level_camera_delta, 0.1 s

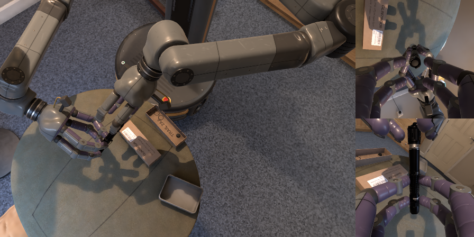R -143 793 243, 85 37 -36, -16 -48 -86, 11, tips 22 -15 175, 22 15 175, -22 16 175, -22 -18 175. L -104 707 290, -50 79 -34, -38 -56 -73, 31, tips 22 25 176, 22 -25 176, -22 -25 176, -22 25 176. Camera 894, 9 92 39, 100 -10 0

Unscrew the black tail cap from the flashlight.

R500500500500500500489t500525488i501465481m501462478r501535482 L505506506476538484501t500500500i500500500m500500500r500500500
